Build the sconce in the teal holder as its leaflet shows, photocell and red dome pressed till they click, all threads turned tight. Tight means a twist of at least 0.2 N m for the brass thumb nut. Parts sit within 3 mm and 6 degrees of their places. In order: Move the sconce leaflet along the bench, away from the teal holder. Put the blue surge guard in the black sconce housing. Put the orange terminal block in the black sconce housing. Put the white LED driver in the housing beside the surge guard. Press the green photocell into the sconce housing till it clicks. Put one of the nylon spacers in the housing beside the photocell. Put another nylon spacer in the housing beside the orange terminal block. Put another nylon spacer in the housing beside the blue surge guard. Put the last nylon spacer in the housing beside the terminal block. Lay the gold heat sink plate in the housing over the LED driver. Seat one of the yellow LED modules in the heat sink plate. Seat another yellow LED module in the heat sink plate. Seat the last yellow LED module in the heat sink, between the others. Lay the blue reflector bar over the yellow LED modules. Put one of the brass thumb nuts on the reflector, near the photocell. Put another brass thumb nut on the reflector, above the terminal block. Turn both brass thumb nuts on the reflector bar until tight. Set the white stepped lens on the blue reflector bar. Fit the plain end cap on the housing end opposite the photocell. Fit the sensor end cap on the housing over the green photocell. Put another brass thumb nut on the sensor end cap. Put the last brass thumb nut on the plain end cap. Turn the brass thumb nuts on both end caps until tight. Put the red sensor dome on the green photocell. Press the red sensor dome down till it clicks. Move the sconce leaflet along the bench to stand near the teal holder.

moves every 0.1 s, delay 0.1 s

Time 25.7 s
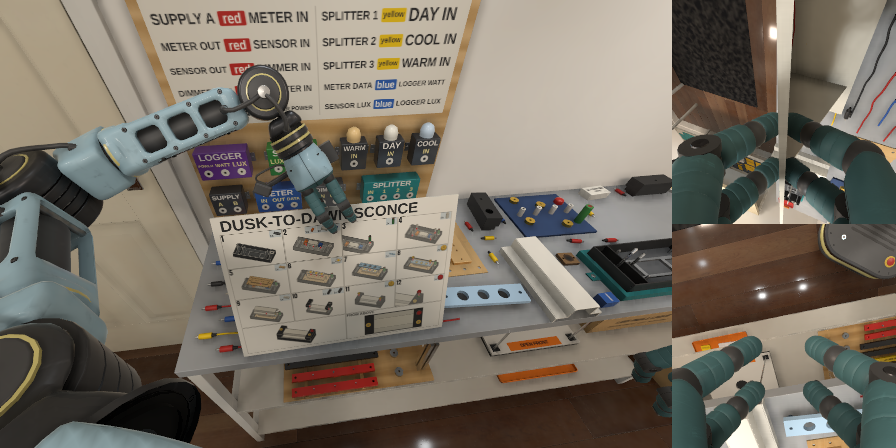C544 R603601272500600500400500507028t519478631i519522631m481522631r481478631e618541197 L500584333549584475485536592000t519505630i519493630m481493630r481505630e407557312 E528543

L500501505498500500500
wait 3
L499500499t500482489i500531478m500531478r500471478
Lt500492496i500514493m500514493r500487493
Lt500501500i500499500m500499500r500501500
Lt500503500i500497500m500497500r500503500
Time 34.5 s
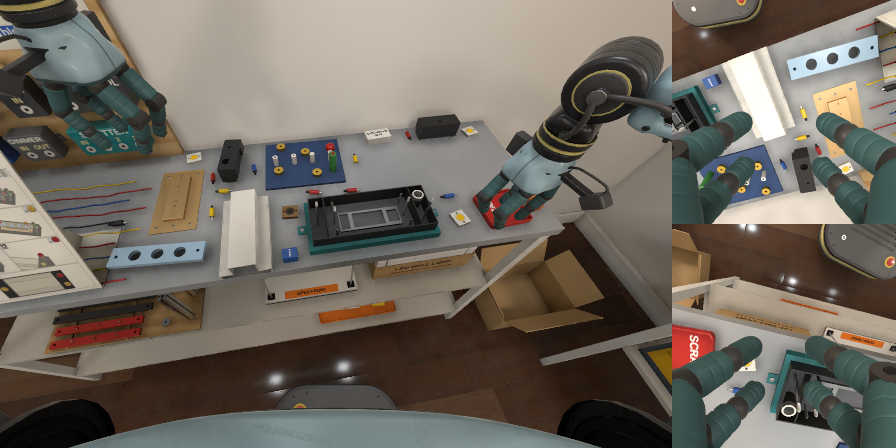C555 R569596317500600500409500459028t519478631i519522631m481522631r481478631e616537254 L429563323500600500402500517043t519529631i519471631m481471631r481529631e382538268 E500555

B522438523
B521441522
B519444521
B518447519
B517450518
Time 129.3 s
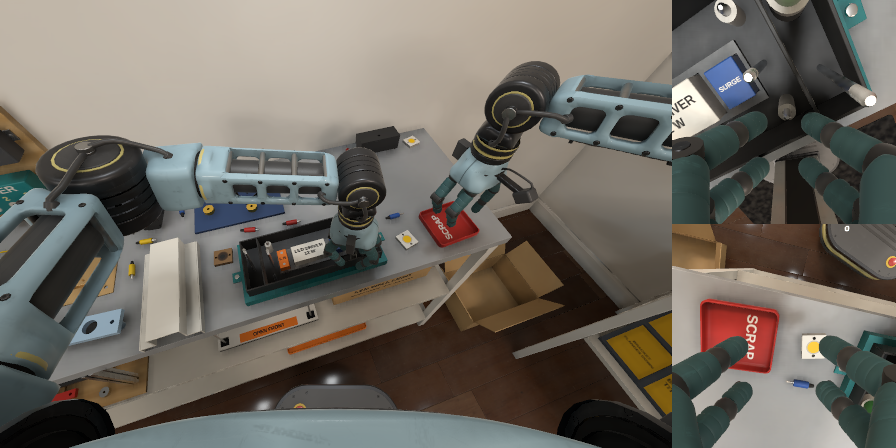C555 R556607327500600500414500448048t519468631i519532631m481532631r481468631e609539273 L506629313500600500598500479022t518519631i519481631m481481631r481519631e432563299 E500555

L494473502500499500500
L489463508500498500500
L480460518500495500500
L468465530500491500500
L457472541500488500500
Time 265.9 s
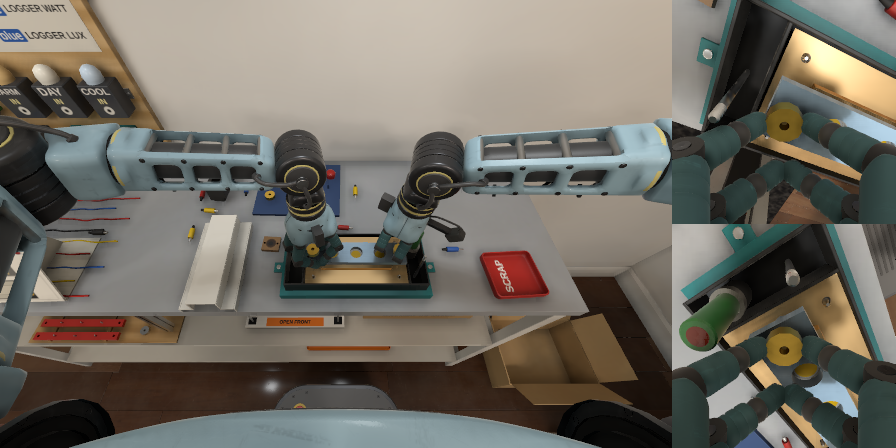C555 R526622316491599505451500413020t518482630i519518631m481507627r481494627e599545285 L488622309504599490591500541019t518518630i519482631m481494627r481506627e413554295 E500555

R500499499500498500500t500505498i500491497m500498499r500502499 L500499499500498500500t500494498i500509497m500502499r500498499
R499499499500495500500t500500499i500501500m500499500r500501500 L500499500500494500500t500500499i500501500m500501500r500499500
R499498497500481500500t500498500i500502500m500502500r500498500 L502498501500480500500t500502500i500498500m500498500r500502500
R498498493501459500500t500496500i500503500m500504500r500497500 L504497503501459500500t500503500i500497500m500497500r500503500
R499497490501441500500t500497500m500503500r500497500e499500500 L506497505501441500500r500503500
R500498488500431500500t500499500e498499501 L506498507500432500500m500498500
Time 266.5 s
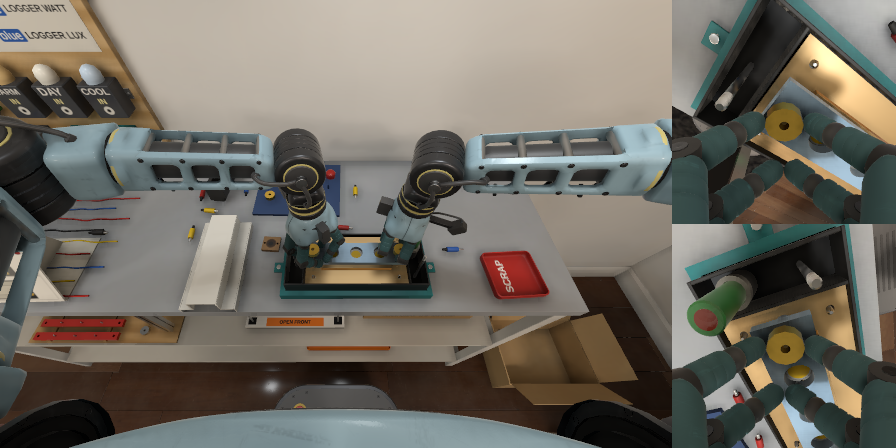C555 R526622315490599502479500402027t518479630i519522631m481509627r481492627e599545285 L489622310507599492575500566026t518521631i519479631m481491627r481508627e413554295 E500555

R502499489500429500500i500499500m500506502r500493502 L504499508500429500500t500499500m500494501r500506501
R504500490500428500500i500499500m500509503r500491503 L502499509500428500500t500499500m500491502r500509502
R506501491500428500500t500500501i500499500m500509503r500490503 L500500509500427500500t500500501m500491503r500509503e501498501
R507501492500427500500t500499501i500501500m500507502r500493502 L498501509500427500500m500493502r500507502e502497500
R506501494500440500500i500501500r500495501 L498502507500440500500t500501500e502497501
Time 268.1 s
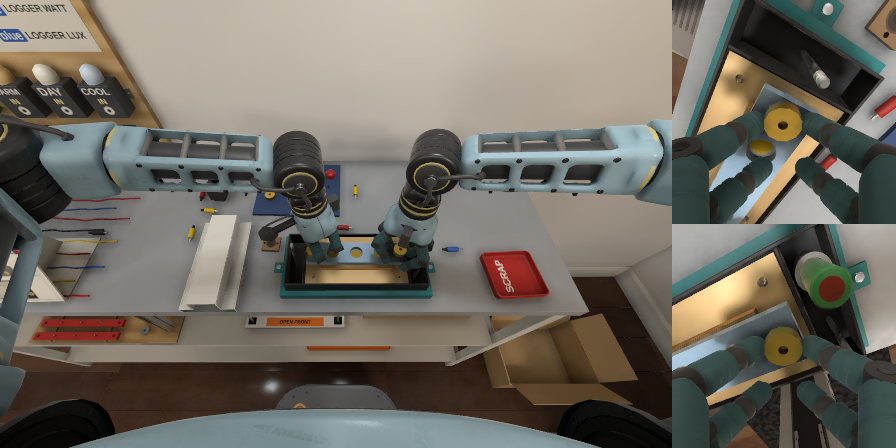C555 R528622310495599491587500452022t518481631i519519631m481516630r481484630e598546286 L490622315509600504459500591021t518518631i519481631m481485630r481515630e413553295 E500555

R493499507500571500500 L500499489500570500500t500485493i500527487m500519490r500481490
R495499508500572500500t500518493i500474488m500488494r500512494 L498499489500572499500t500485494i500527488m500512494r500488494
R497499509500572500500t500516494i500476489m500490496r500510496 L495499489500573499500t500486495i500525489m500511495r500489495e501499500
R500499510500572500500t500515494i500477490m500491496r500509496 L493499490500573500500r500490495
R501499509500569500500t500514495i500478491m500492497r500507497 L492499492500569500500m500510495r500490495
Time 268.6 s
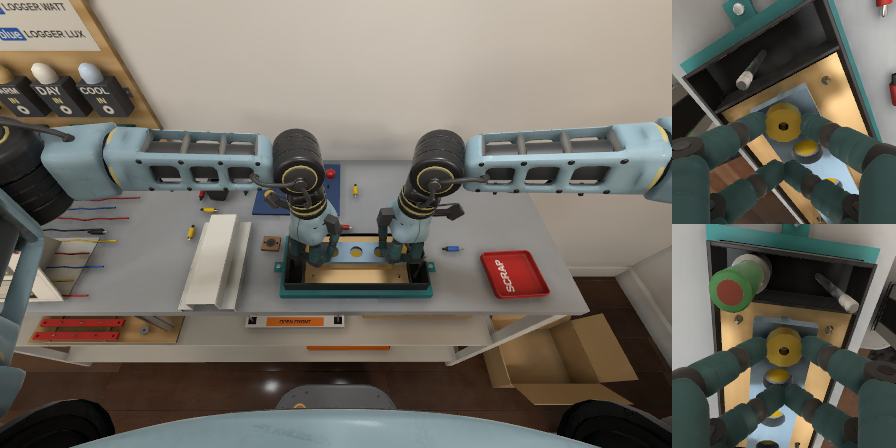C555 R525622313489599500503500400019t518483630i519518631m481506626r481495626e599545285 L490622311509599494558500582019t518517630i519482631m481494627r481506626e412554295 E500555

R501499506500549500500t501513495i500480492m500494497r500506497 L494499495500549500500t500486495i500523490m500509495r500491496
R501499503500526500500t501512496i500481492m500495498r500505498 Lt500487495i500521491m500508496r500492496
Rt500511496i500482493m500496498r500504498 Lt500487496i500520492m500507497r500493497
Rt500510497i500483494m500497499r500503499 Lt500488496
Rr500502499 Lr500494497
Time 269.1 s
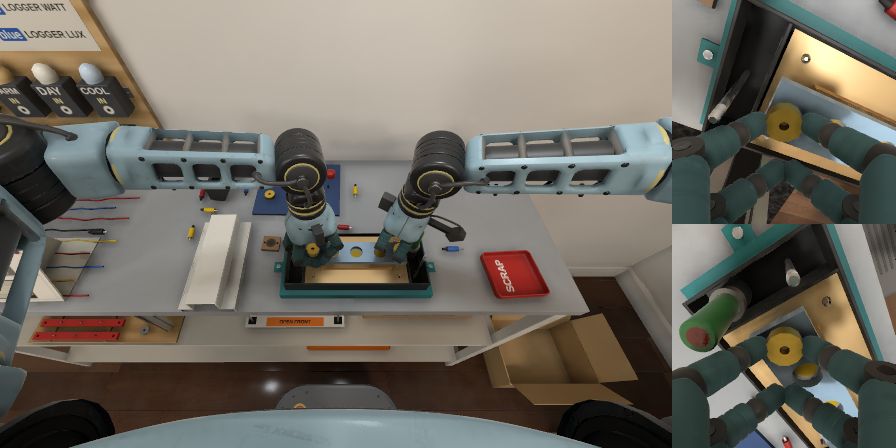C555 R526622316490599505451500413020t518483630i519518631m481507627r481494627e599545285 L488622310504599490591500541019t518518630i519482631m481494627r481506627e413553295 E500555

Ri500484494m500498499 Li500519493m500506498r500494498
R499499499501498499500t500505498i500492497m500499499r500501499 L500499499500498500500t500494498i500510497m500503499r500497499
R499499498501494499500t500500499i500499500m500499500r500501500 L500499499500494500500t500500501i500501500m500500499r500499500
R499499496500480500500t500498500i500502500m500502500r500498500 L502498500500480500500t500502500i500498500m500498500r500502500
R498498493500459500500t500496500i500503500m500504500r500496500e500499500 L504498503501459500500t500504500i500497500m500497500r500504500
R499497490500441500500r500497500 L506498505501441500500
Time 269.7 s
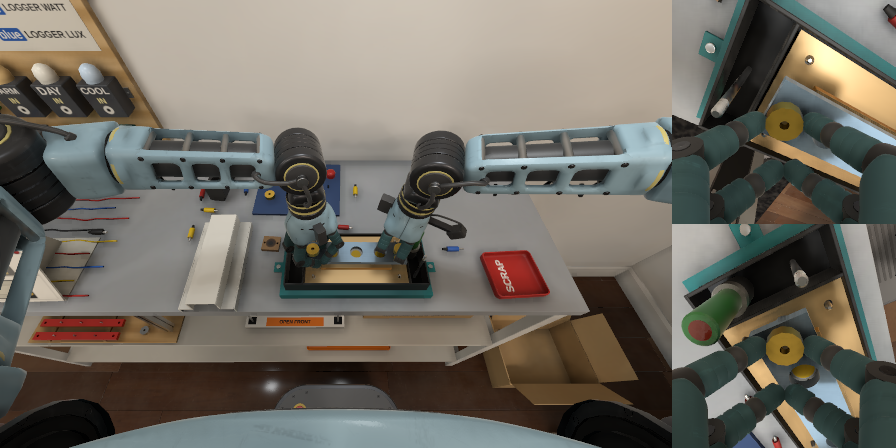C555 R526622315490599504463500407024t519481630i519521631m481508627r481492627e599545285 L489622310505599491585500552024t518520631i519480631m481492627r481508627e413553295 E500555

R500497489500431500500 L506498507500432500500m500498500
R502499489500429500500t500501500m500506502r500493502 L504498508500429500500t500499500m500494501r500505501
R504500490500428500500t500500501m500508503r500491503 L502499509500428500500t500499500m500491502r500508502e500496499
R505501491500428500500m500509503r500490503e497503503 L500501509500428500500m500491503r500509503
R507501492500427500500t500499500e496500503 L498502509500428500500m500493502r500507502
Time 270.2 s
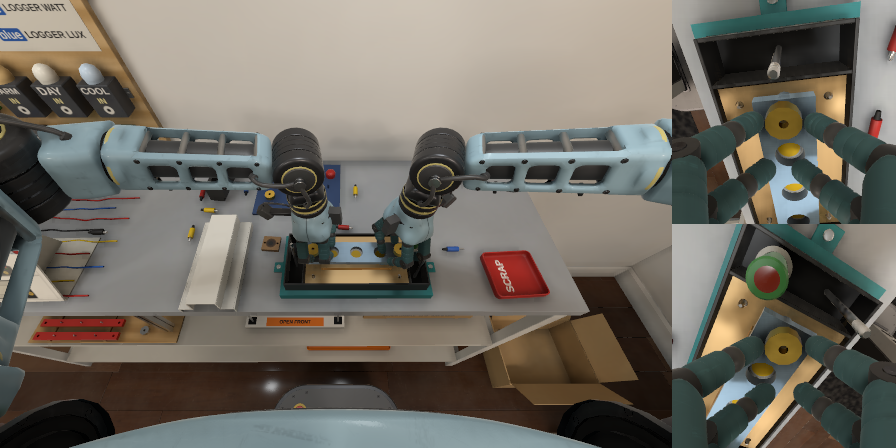C555 R527621311491599494558500419028t519479631i519522631m481516629r481484629e599546285 L491621314510600500502500600027t518521631i519478631m481485629r481515629e412553295 E500555

R506501494500440500500m500504501r500496501 L497502507500440500500m500495502r500505502
R504501496500463500500 L498501504501463500500t500501500
Rm500502501r500498501
Lr500501500
L499499499500499500500m500499500r500501500
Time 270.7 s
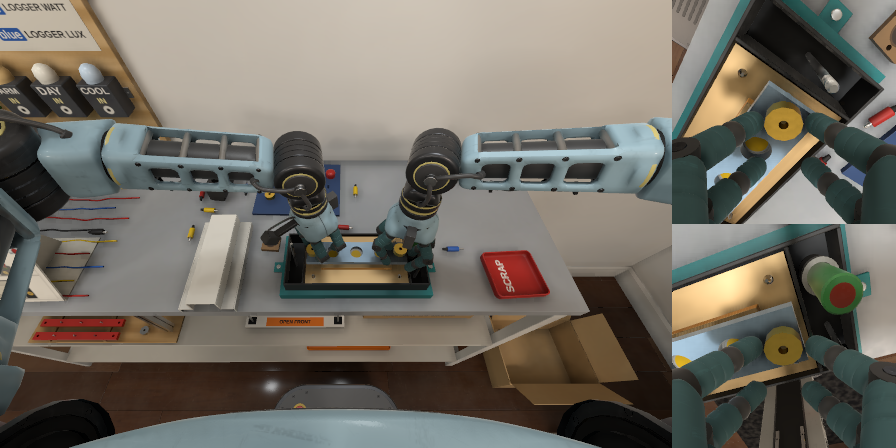C555 R529622309497599490595500470029t519478631i519522631m481521631r481479631e598546286 L490622316508599506441499581028t518522631i519478631m481479631r481521631e413552295 E500555

hold
hold
R499499499500504500500t500504500i500495500m500495500r500506500 L500500499500504500500t500496500i500505500m500505500r500495500
R498499500500511500500 L501500498500511500500
R496500501500530500500t500504501i500495500m500495500 L502500495500531500500t500496500i500502500
R494500503501550500500t500503499i500494498m500494498r500506498 L502499492500551500500t500497499i500507497m500505498r500495498
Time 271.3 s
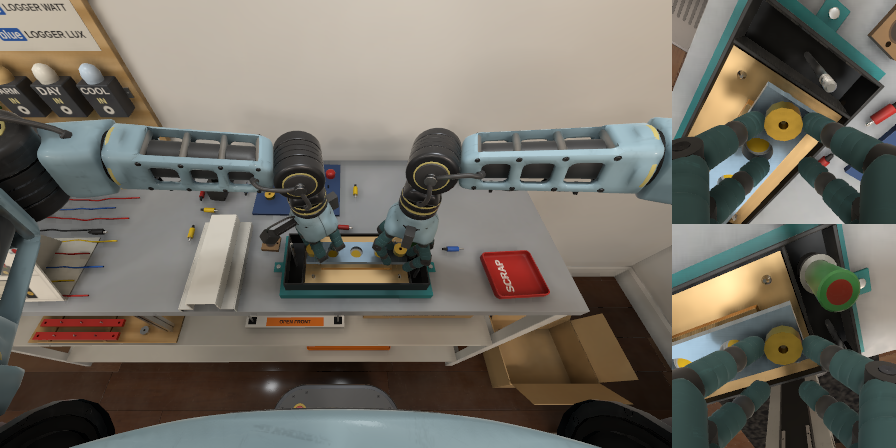C555 R528622309496599490593500463024t519480631i519520631m481518631r481483631e598546286 L490622316508599506447500585023t518519631i519480632m481482631r481518631e413552295 E500555

R493500506500565500500t500511496i500482493m500484493r500517493 L501500490500565500500t500490496i500519492m500516493r500484493
R493499507500571500500t500517492i500475488m500477488r500523488e501497499 L500499489500570500500t500484493i500529486m500525487r500476488
R495499509500572500500t500514494i500479490m500484492r500516492e499494500 L498499489500572500500t500484493m500521489
R497499509500572500500t500514495i500478491m500490496r500509496 L495499490500573500500t500484493i500528487m500514493r500487493
R499499510500572500500t500513496i500479492m500492497r500508497 L493499491500573500500t500485494i500526488m500512494r500488494
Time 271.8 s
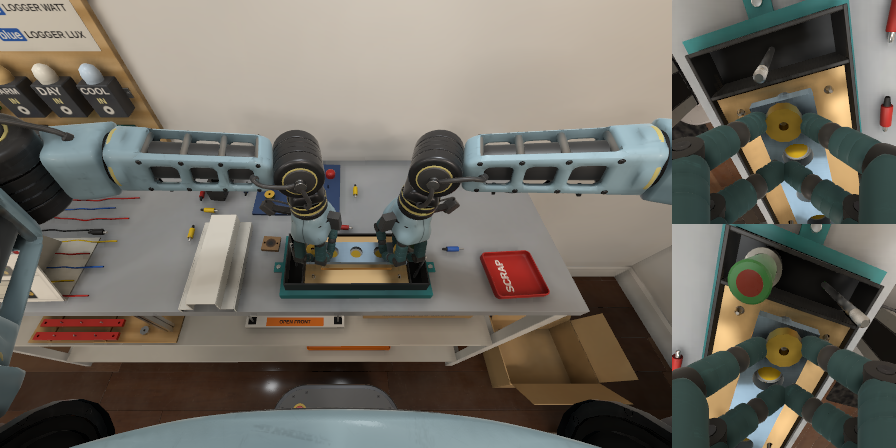C555 R526622312490599497524500403019t518482630i519518631m481506626r481495627e599545285 L490622312509600496539500592019t518517630i519482631m481495626r481506626e412553295 E500555

R501499509500569500500t500512496i500480492 L492499492500569500500t500486495i500525489m500511495r500489495
R501499506501549500500i500481492m500493497r500507497 L494499495500548500500i500524490m500510496r500490496
R501499503501526500500t500510497i500483494m500495499r500505498 L496499497500526500500t500487495i500523490m500509496r500491496
Rt500508498i500485495m500497500r500503499 Li500522491m500508496r500492496
Rt500507498i500486496m500499500r500501500 L499499499500502500500t500488496i500520492m500507497r500493497
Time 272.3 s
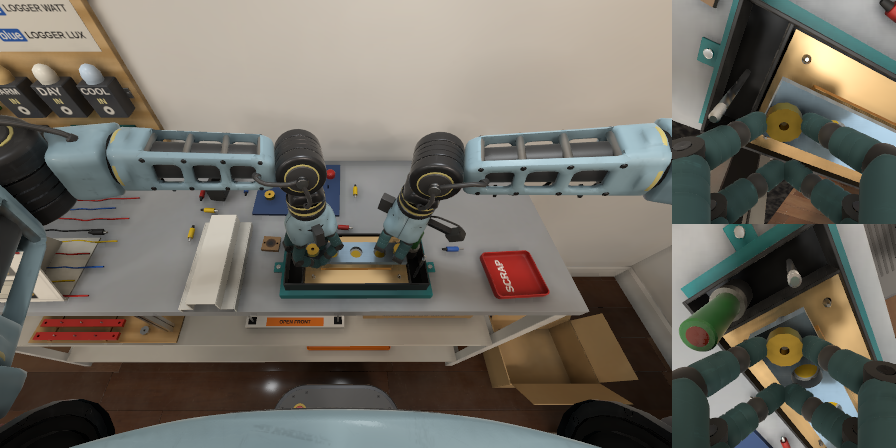C555 R526622316491599505452500412020t518483631i519518631m481507628r481494628e599545285 L488622310504599491591500541019t518518630i519482631m481495627r481506627e413554295 E500555

Rt500506498i500488496m500501500r500499500 Lt500489496i500519492m500506497r500494497
Rt500504499i500491497m500503501r500498501 Lt500490497i500518493m500505498r500495498
R499499499500498500500t500502499i500495498m500501500r500499500 L500499499500498500500t500495499i500509497m500503499r500497499
R499499499500494500500t500501500i500499500m500499500r500501500 L500499499500494500500t500499500i500501500m500501500r500499500
R499498496500480500500t500498500i500502500m500501500r500499500 L502498501500480500500t500502500i500498500m500498500r500502500
R498498493500459499500t500496500i500504500m500503500r500497500 L504498503500459500500t500503500i500496500m500497500r500503500
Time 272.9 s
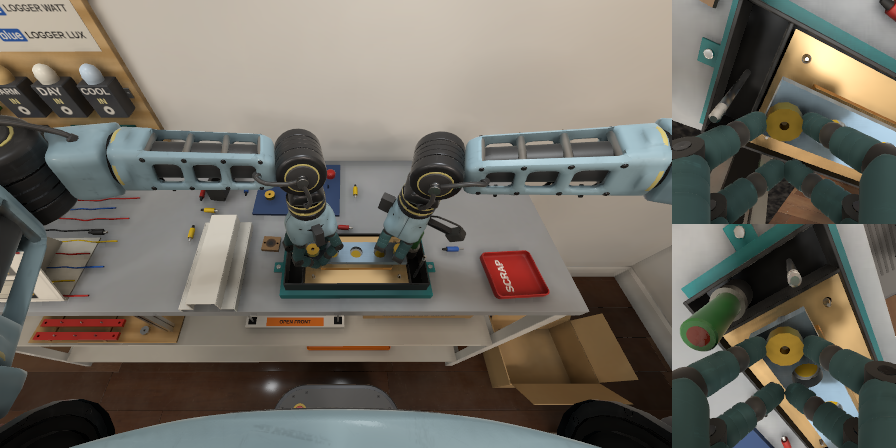C555 R526622316490599505453500412022t518482631i519520631m481508628r481492628e599545285 L488622310504599490590500543021t518519631i519481631m481494628r481507628e413554295 E500555

R498497490500441499500t500495500i500504500m500504500r500496500e499500501 L506497505500441500500e499496499
R499498489500432500500t500498500e499501501 L506498507501431500500m500498500r500502500
R502499489500429500500i500499500m500508502r500491502e499500501 L504498508501428500500t500499500i500500499m500492502r500507502
R504500489500428500500m500509502r500490502e498503502 L502500509500428500500t500499500i500501500m500490502r500509502
R506501490500427500500m500508502e498502502 L500501509500428499500t500501500i500501500m500490502r500509502
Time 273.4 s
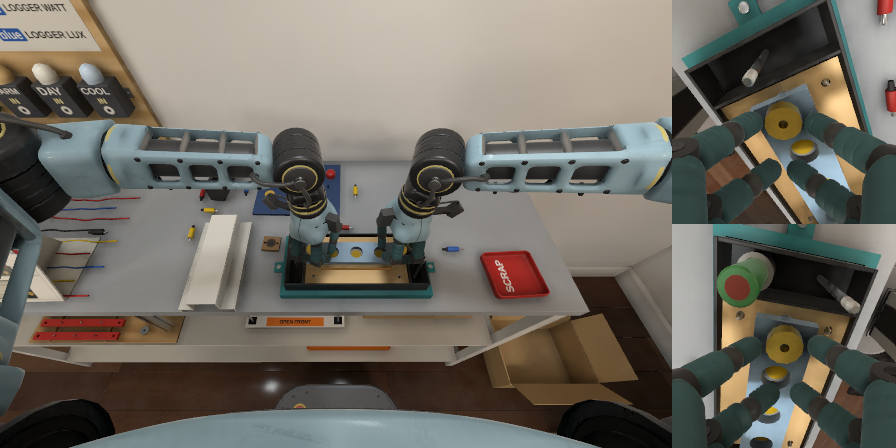C555 R526621312490599497530500404030t518478631i519524632m481513629r481488629e599545285 L490621312509600497533500594027t518521631i519478631m481490628r481511628e412552295 E500555

R507502492500427500500m500505501r500495501e496502503 L498502509500428500500t500501500i500500501m500493502r500507502
R507502494500440500500r500497501 L497501507500440500500
R505500496500463500500 L498500504500463500500
R502500498m500501500 Li500500499m500498500
Rr500499500 Lr500501500
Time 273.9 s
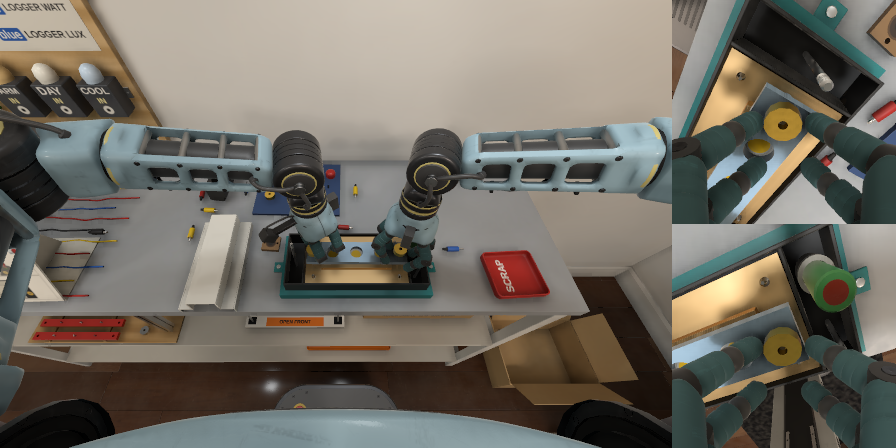C555 R529622309496599490594500467028t518478631i519522632m481521631r481479631e598545286 L490622316508599506444500583027t518522631i519478632m481479631r481521631e413552295 E500555

Lm500499500
hold
Rt500505500i500494499m500496500r500505500 Lt500496500i500504500m500504500r500496500
R499499499500504500500 L500500499500504500500
R498499499500511500500t500502500m500496500 L501501498500511500500t500496500m500504500r500496500
R496499501500531500500t500505498i500492497m500493498r500507497 L502501495500530500500t500497499i500506498m500505498r500495498
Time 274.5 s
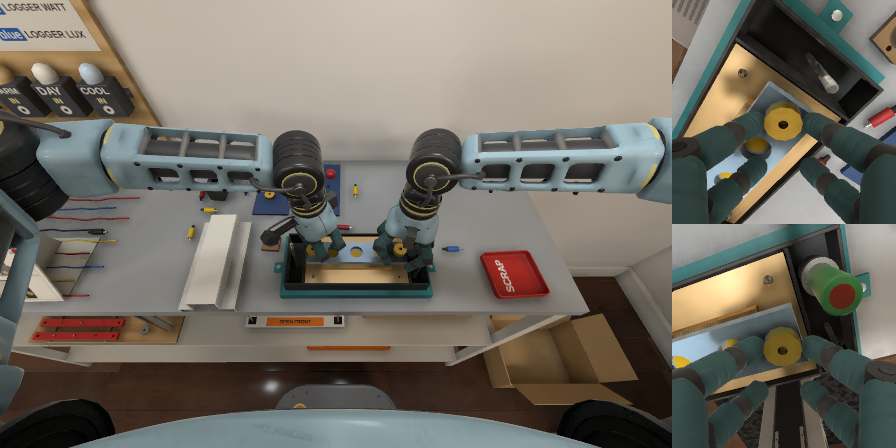C555 R529622309497599490595500470023t518480631i519519631m481519631r481481631e598546286 L490622316508599506442500582023t518519631i519480631m481481631r481519631e413552295 E500555

R494499503500551500500t500513495i500480492m500483493r500517492 L502500492500550500500t500490496i500518493m500516493r500484493
R493499506500565500500t500519491i500472486m500475487r500525487 L501500490500565500500t500483492i500528486m500526487r500475487
R493499507500570500500t501518492i500474487m500481490r500518490e501496499 L500500489500571500500t500482492i500529486r500478488
R495499509500572500500t501518493i500474488m500488494r500512494 L498499489500572500500t500482492i500529486m500515492r500485492
R497499509501572500500t501517494m500489495r500511495 L496499489500572500500t500483493i500528487m500513493r500486493
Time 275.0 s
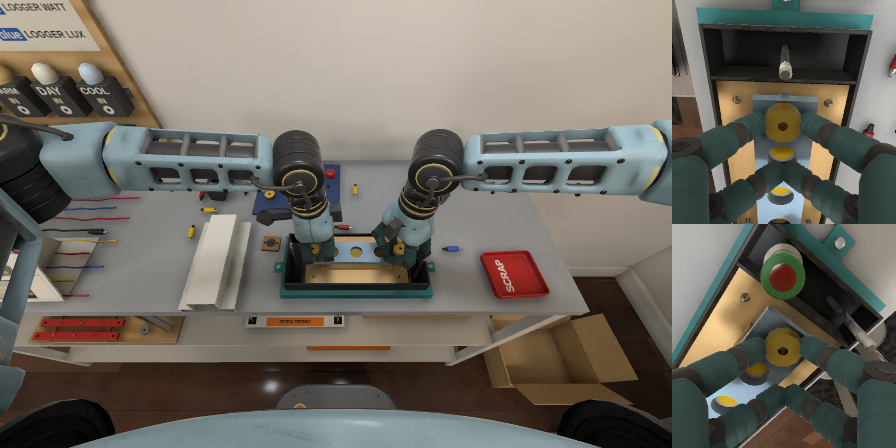C555 R526622311491599494553500415019t518482630i519517631m481506626r481495626e599546285 L491622313510600499508500600019t518517630i519482630m481495626r481505626e412553295 E500555

R500499510501573500500t500516494i500475489 L493499490500572499500t500484494i500527488m500512494r500487494
R501499509500569500500m500490495r500510495 L492499492500569500500i500526489r500488495e502498501
R502499507500549500500t500514495i500477490m500491496r500508496 L494499495500549500500t500484494i500525489m500511495r500489495
R501499503t500513496i500478491m500493497r500507497 L496500497500526500500t500485494i500523490m500510495r500490495
Rt500512496i500480492m500494497r500506498 Lt500486495i500522491m500509496r500492496
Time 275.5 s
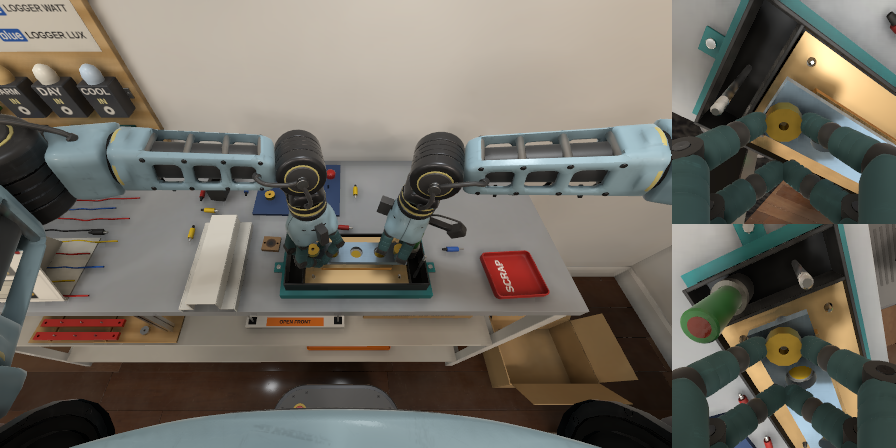C555 R526622315490599504458500409019t518482630i519518631m481506627r481495626e599545285 L488622310505599491588500548019t518517630i519482631m481494626r481505627e413553295 E500555

Rm500495497r500505498 Lt500487496i500520492m500507497r500493497
Rt500510496i500482493m500496498r500503498 Lt500488496i500519492m500506497r500494497
R500499500500500500500t500509497i500484494m500498499r500502499 Li500518493m500506498r500495498
R500499499500498500500t500505499i500492498m500499500r500501500 L500499499500498500500t500494498i500509497m500503499r500497499
R500499499500495500500t500501500i500499500m500499500r500501500 L500499500500494500500t500499500i500501500m500501500r500499500
R499499497500480500500t500498500i500502500m500502500r500498500 L502499501500480500500t500502500i500498500m500498500r500502500
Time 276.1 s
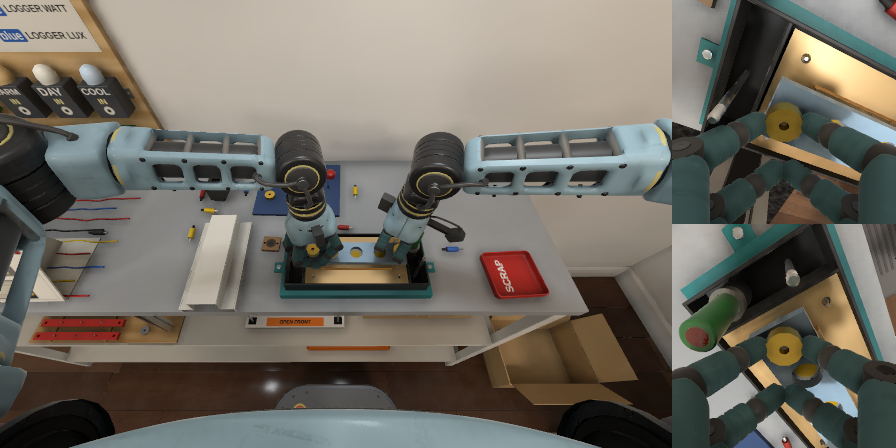C555 R526622316491599505452500412020t518482631i519519631m481507627r481494627e599545285 L488622310504599490591500541020t518518631i519482631m481493627r481506627e413553295 E500555

R498498493500459500500t500496500i500503500m500504500r500496500 L504498503500459500500t500503500i500497500m500496500r500503500
R498498490501441500500i500502499m500503500r500497500e500501500 L506498505500441500500
R500498489501431500500t500499500e498500501 L506497507500432500500i500498500m500498500r500502500
R502499489500429500500m500506502r500493502e497500502 L504498508501429500500i500500499m500495501r500507501
R504499490500428500500m500508503r500491503 L502499509500428500500i500501500m500492502r500510502
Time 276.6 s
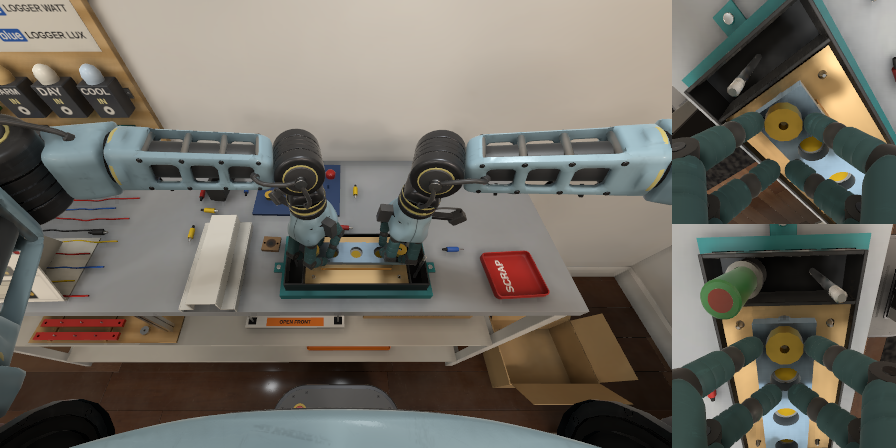C555 R526622313489599499509500400028t518478631i519522631m481511628r481490627e599545285 L490622311509599494552500585027t518521631i519478631m481490627r481509627e413553295 E500555

R505500490500428500500t500499500m500509503r500490503 L500501509500427500500i500500501m500491503r500510503
R507502491500427500500t500499500m500507502r500493502 L498502509500427500500r500507502e500497500
R507502494500440500500 L497502507500440500500
R505501496500463500500 L498501504501463500500m500497501r500503501
Rr500498500
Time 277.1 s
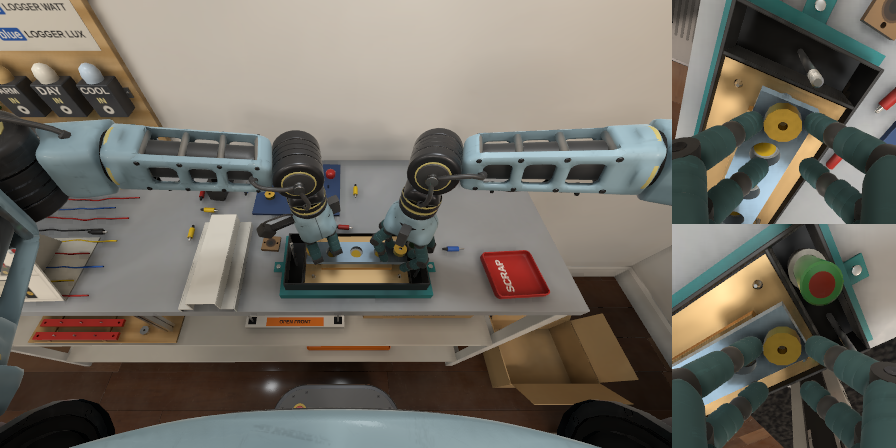C555 R528622309495599490591500457028t518478631i519522631m481520631r481480630e598546286 L490622316509599505453500588027t518521631i519478632m481481630r481520630e412552295 E500555

Rm500501500 Li500500499
hold
hold
Li500499500
Rt500505500i500496500m500495500r500504500 L500499499500501500500t500496500i500504500m500504500r500496500
R498499500500503500500e497496502 L500499499500504500500
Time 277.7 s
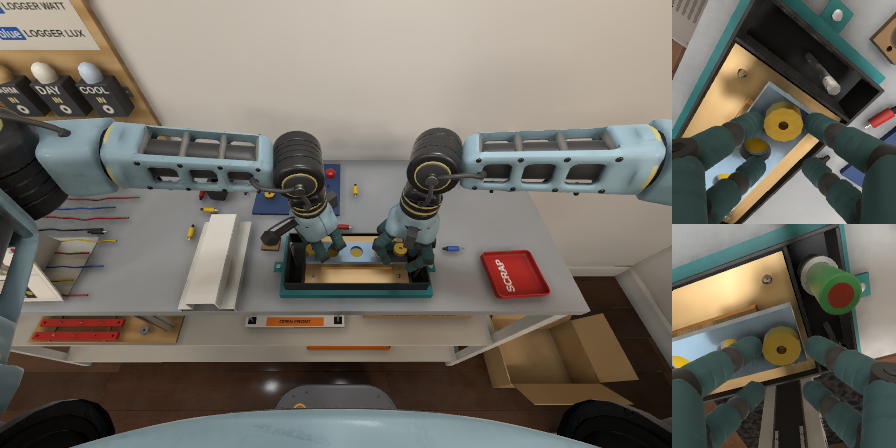C555 R529621309497599490595500470028t518478631i519522631m481522631r481478631e598546286 L490622316508599507441499581027t518521631i519478631m481479631r481521631e413551295 E500555

R497499500500510499500t500499500i500496500 L501499498500511500500t500496500m500504500r500496500
R495499502501530499500t500502500i500498500r500501500 L501500495500530500500t500497499i500506498m500505498r500495498
R494500503501550500500t500510497i500486495m500487495r500512496 L502500492500550500500t500490496i500518493m500516493r500484493
R493500505501565500500t500518493i500475489m500477489r500523490 L501500489500565500500t500483492i500528487m500525487r500475487
R493500507500570501500t500520491i500471485m500474486r500526487e501499499 L500500489500571500500t500483493i500528487m500522489r500478489
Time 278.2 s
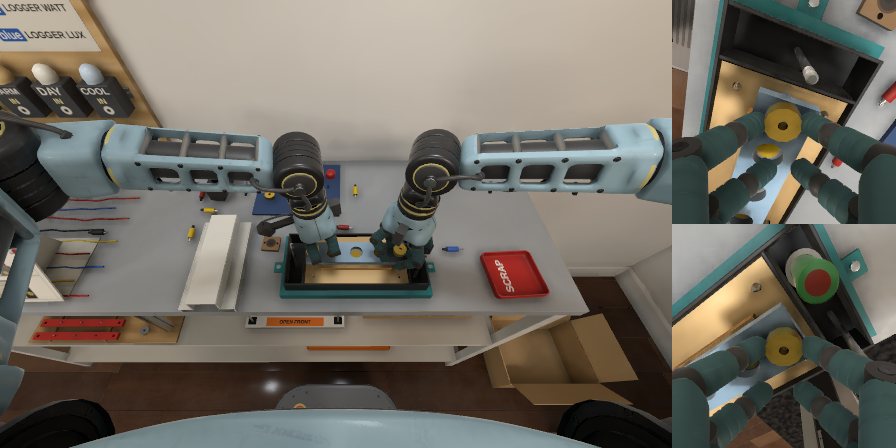C555 R527622310494600492577500437020t518482631i519518631m481511629r481487629e598546286 L491622315510599503476500597020t518517630i519481630m481491627r481509627e413552295 E500555

R494499508500572500500t500517492i500474487m500486492r500515492e499496500 L498499489500572500500t500482493i500528487m500514493r500486493
R497499509500572500500t500514494i500477490m500491495r500509495e499496500 L496499489500573500500t500484494i500526488m500513494r500487494
R499499509500573500500t500512495i500479491m500493496r500507496e499496500 L493499490500573500500i500525489m500512495r500488495
R500499509501569501500i500480492m500494497r500506497 L492499492500569500500t500485494i500524490m500510495r500490495
R500499506501549500500t501511496i500481492 L494499495500548500500t500486495i500522491m500509496r500491496
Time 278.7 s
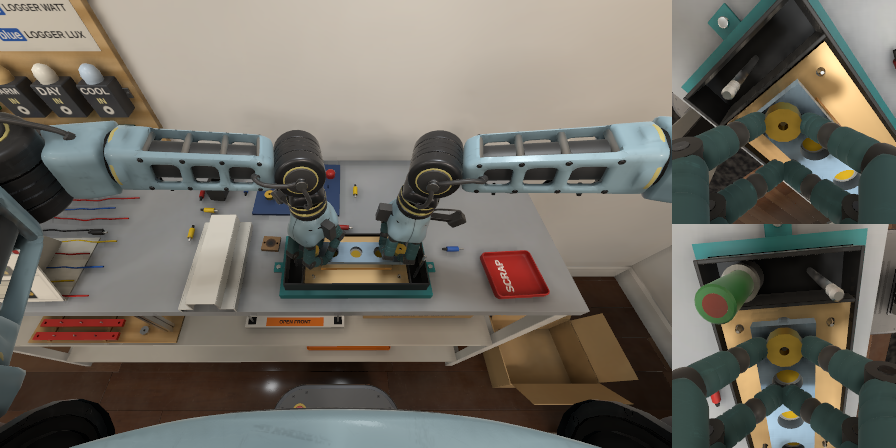C555 R526622314490600502482500402019t518483630i519518630m481505626r481493626e598545285 L489622310507599493574500568019t518517630i519482630m481494627r481506627e413553295 E500555

R500499503501526500500 L496500497500526500500t500488496i500520493m500507497r500493497
Rm500494497 Lt500489496i500519493m500506497r500494497
L499500499500502500500t500490497i500517494m500504498r500496498
Lt500491497i500516494m500503498r500497498
Li500515495m500502499r500498499
R499499499500497500500t500506499i500490497m500497499r500503499 L499499499500498500500t500496499i500508498m500501500r500499500
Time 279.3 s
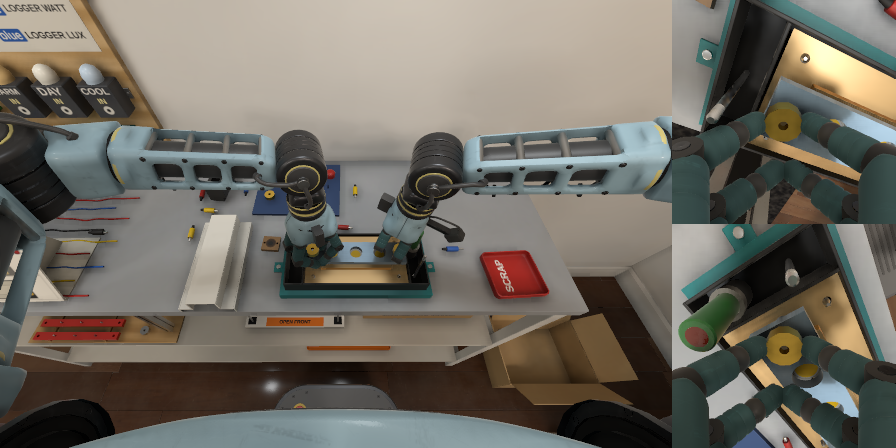C555 R526622316491599506451501413020t519483630i519518630m481505626r481493626e598544286 L488622310504599491591500540020t519517630i519481631m481494627r481506627e413553295 E500555

R499499499500493500500t499500500i500501500m500499500r500499500 L500499499500494500500t500499500i500501500m500501500r500499500
R499498497500480500500t500498500i500502500m500502500r500498500 L501498501500481500500t500502500i500498500m500498500r500502500
R498498493500459499500t500497500i500503500m500503500r500497500 L504498503500463500500t500503500i500496500m500496500r500504500
R498498490500442499500 L505498504500448500500m500497500r500503500
R499498489500432500500t500500499 L505498505500440500500
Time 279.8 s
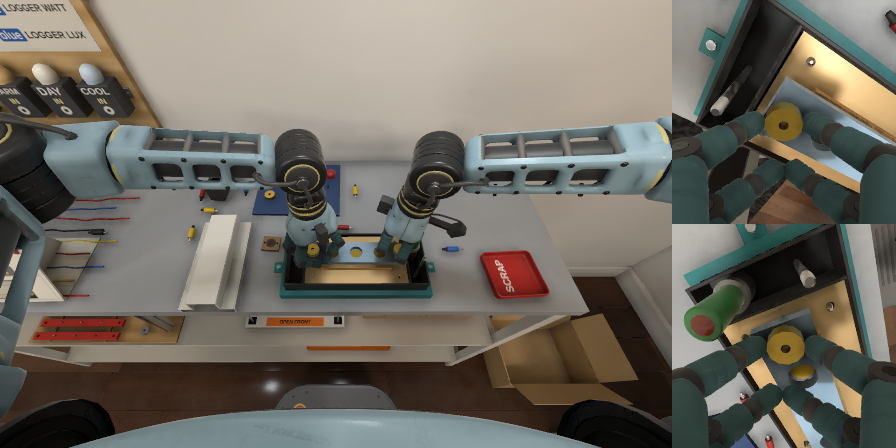C555 R526622315490599504470501405025t519480630i519522631m481507627r481491627e599544285 L489622310506599491582500557025t519520631i519479631m481492627r481509627e413553295 E500555

R502498489499430500500t500501500i500499500m500507502r500495502e499502501 L504499507501438499500i500501500m500493502r500507502e497497500
R504500489499429500500t500499500m500510503r500492503e498501502 L503501508501437499500i500501500m500491503r500509503e500496499
R505501490500429500500i500499500m500510503r500492503e498500502 L502502507500448500500m500491503r500509503
R507502492500429500500i500501500r500494502e496502503 L501501503500467500500m500493502r500506502
R506501494500441500500i500501500m500505501r500496501 Lt500501500r500504501
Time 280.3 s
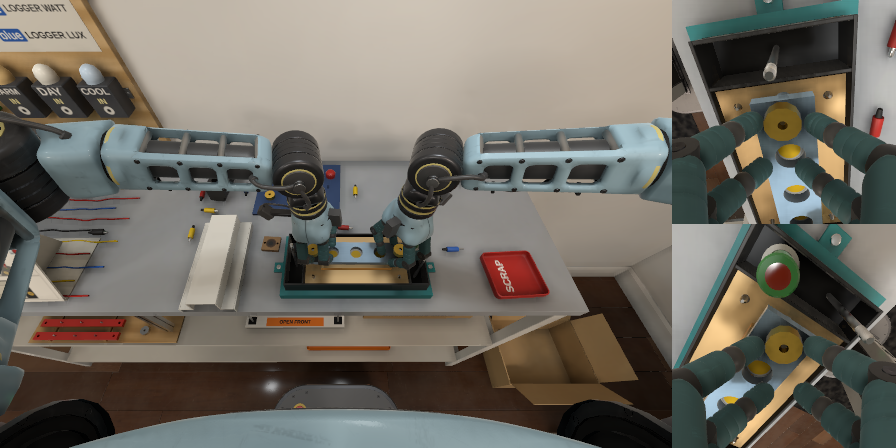C555 R527622311492599493566500425026t519479630i519521631m481516629r481484629e598546286 L491622313510599500508500600027t519521631i519478631m481483630r481517630e412552295 E500555

R504501496500464500500t500499501m500503501r500497501
Rm500503501r500497501 L499500499r500502500
R501500499500496500500 Lm500499500
hold
hold
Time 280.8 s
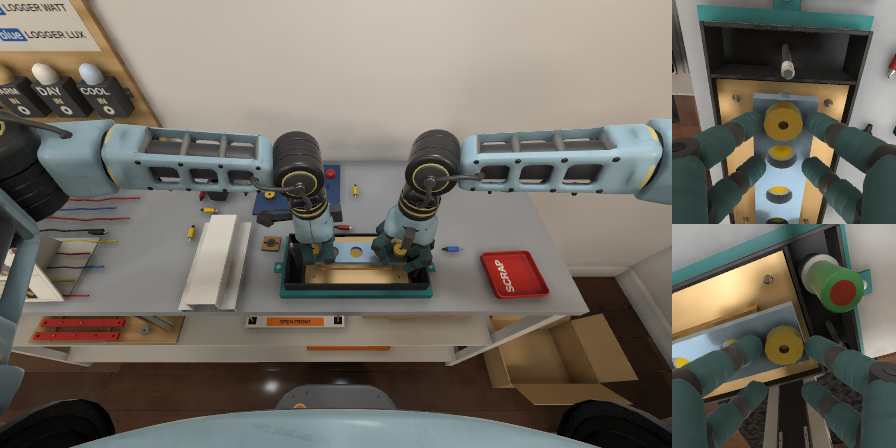C555 R528622309496599490595500468028t519478631i519522631m481521631r481479631e598546286 L491622314510599501495499600028t519522631i519478631m481479631r481522631e413552295 E500555

hold
Rt499501500
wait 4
R500500499500504500500t500505500i500495500m500496500r500505500 L500499498499504500500t500496500i500505500m500505500r500495500
R499500499500511499500 L500499497499511500500
R496500500500531499500t501502500m500496500 L500499495499528500500t500501500i500502500
R494500503500550500500t501505498i500494498m500495498r500506498 L499499493500545499500t500495498i500510496m500508497r500492497
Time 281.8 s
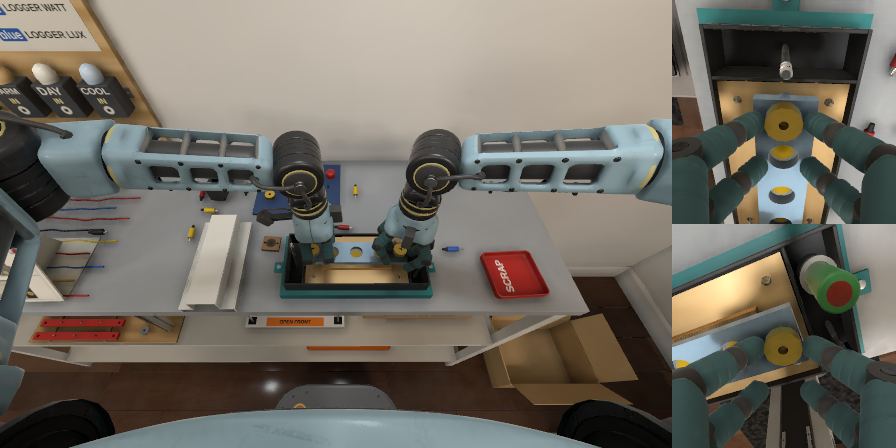C555 R528622309496599490593500464023t518480632i519519631m481519631r481481631e598546286 L491622313510599500500500600024t519520631i519480632m481481631r481519631e413552295 E500555

R493500506500564500500t500513495i500484493m500485494r500516493e501497499 L498499492500557499500t500494498i500511496m500508497r500492497
R494500508500569500500t500519492i500475488m500477489r500523488 L496500492500562499500t500493498i500512496m500508497r500492497
R496500508500571500500t500517493i500477490m500482492r500518491 L494499493500563500500t500493498i500512496m500506498r500494498
R498499509501571500500m500489496r500510496 L493499494501560500500t500493498i500513495m500505498r500495498
R500499509501571500500t501515495i500478491m500492497r500508497 L495499496501543500500t500492498i500515495m500504499r500496499
